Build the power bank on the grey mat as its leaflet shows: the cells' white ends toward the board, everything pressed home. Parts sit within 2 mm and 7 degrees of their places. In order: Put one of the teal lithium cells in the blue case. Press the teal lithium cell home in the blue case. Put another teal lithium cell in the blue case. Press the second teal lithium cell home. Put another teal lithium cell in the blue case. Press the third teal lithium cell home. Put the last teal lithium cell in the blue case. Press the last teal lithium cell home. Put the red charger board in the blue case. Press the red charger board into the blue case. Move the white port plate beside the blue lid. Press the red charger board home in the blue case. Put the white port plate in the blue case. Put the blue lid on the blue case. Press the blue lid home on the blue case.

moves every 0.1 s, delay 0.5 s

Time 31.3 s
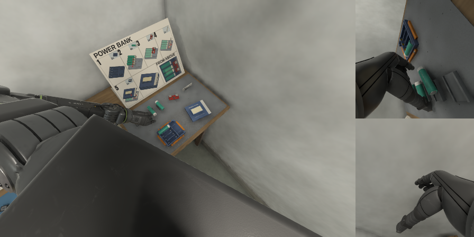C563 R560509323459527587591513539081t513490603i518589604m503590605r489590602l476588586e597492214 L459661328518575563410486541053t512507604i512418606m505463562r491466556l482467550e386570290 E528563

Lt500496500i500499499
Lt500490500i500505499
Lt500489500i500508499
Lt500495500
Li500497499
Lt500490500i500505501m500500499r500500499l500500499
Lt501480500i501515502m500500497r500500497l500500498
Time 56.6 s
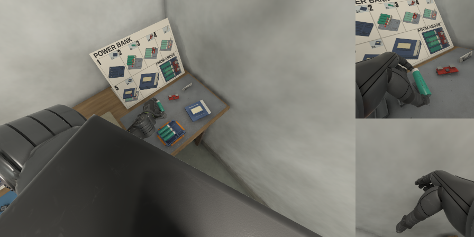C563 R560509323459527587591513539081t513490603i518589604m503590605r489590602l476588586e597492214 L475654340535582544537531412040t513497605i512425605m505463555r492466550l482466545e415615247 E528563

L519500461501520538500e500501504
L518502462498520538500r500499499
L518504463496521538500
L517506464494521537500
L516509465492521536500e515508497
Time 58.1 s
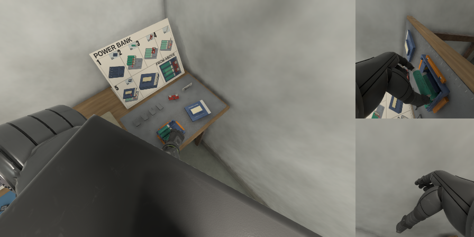C563 R560509323459527587591513539081t513490603i518589604m503590605r489590602l476588586e597492214 L491657302459576550424501435041t512497605i513425606m505462552r492465547l482465543e421617240 E528563

L500508499499499499500
L500511499
L500510499
L499507499
Lt503476498i501524498r499499500
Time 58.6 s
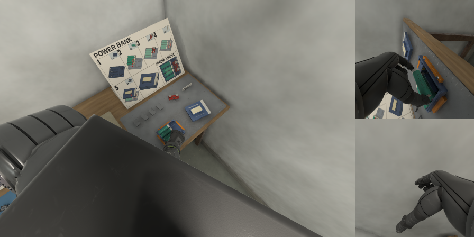C563 R560509323459527587591513539081t513490603i518589604m503590605r489590602l476588586e597492214 L491658302459576550423500436041t512497605i513425606m505462552r492465547l482465543e421617240 E528563

hold
hold
Lt501482499i501518499
Lt500494500i500506500
Lt499501500i500499500
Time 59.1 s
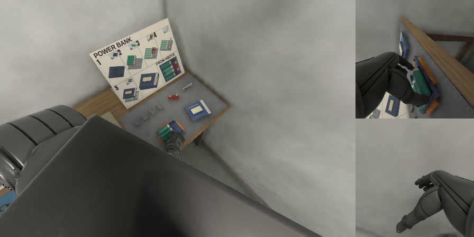C563 R560509323459527587591513539081t513490603i518589604m503590605r489590602l476588586e597492214 L491661301459577549424500435041t513497605i513425605m505462552r492465547l482465543e422617240 E528563

Lt500501500
Lt500502500i501498500
L500500500t500502500i500498500
Lt500505500i500494500m500500502r500501501l500500501
Lt500507500i500493500m500501505r500500501
Lr501503503l500502504
Lm500500505r500501505l501503504
Lm500500505r500501503l501502505
Lr500500502
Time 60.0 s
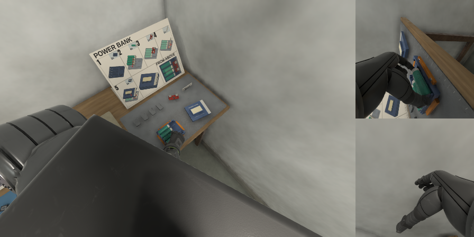C563 R560509323459527587591513539081t513490603i518589604m503590605r489590602l476588586e597492214 L491662301459577549424500435046t513500605i513421605m505462552r491464547l482465543e422617240 E528563

L499498499m500501503r500500502
L499493499l500500501
L497487497m500500501r500500502l500500501
L488487489r500500502
L478491480
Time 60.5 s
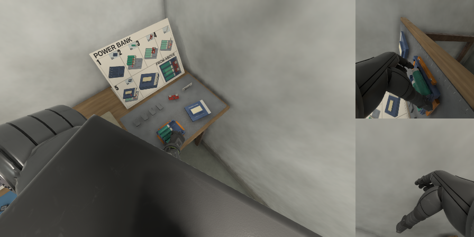C563 R560509323459527587591513539081t513490603i518589604m503590605r489590602l476588586e597492214 L492662302459577549424500435055t513507604i513415605m505463560r492466552l482468548e422617240 E528563

L474496477
L477501479
L485506486
L492511493
L497514498
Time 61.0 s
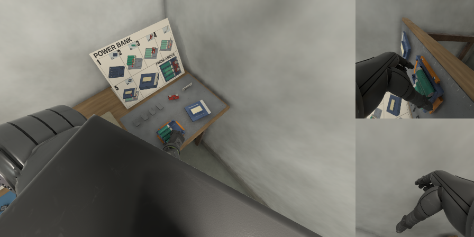C563 R560509323459527587591513539081t513490603i518589604m503590605r489590602l476588586e597492214 L490658300459577549424500435055t513506605i513415605m505463562r492466555l482467550e419615238 E528563

L499516499e501502504
L499513499
hold
Li505502501
Li506503502
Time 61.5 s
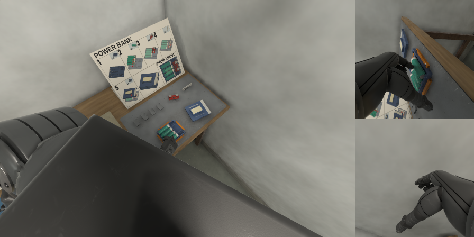C563 R560509323459527587591513539081t513490603i518589604m503590605r489590602l476588586e597492214 L483660294459577549424501435055t513506605i512414605m505463562r492466555l482467550e413610235 E528563

Li507504502
hold
L500503501t499497500i506503502
L500496501t499495500i504507502
L500488504498501502500i504508502
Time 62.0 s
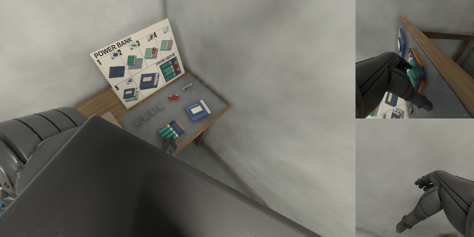C563 R560509323459527587591512539081t513490603i518589604m503590605r489590602l476588586e598493215 L483663294460577550424502435056t513506605i509412604m505463562r492466555l482467550e413611236 E528563

L501480517499504502500t500496500
L503476533500507502500t500497500i501506501
L505478550501510501500t500496500i500503500
L506483563501513500500t500489501i500510501m500500498r500500499l500500499e492509558
L507488571501514500500t500499500i501500500m500500501r500500501l501500500e492506567
L508491575501515500500t501492500i501508500m500500499r500500499l500500499
